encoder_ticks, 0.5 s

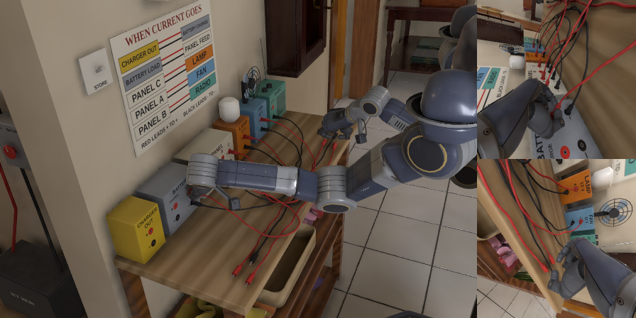R joints -12 -9 17 123 -14 -70 -27, 410 -314 43, 10 -54 -84, 98 18 0, 9, tips 18 30 106, 18 64 108, 6 44 74, -10 41 66, -21 39 60. L joints -20 48 49 68 14 -89 -127, 648 144 67, 62 -2 -79, 4 100 0, 2, tips 19 -35 107, 18 -57 108, 6 -45 62, -10 -43 56, -22 -42 50. Torso joints 554. Base. Camera 61 919 757, 43 -74 -52, -88 -46 -7
1915,1949,2247,3451,1892,1255,1743,9,18,30,106,18,64,108,6,44,74,-10,41,66,-21,39,60,1825,2599,2608,2818,2211,1040,607,2,19,-35,107,18,-57,108,6,-45,62,-10,-43,56,-22,-42,50,554,0,0,2048

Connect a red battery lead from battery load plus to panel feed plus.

1915,1951,2247,3451,1892,1253,1742,8,18,30,106,18,64,107,6,44,75,-10,41,65,-21,39,60,1819,2608,2626,2818,2200,1041,594,0,20,-56,93,23,-39,95,6,-45,62,-11,-43,55,-22,-42,50,553,0,0,2048
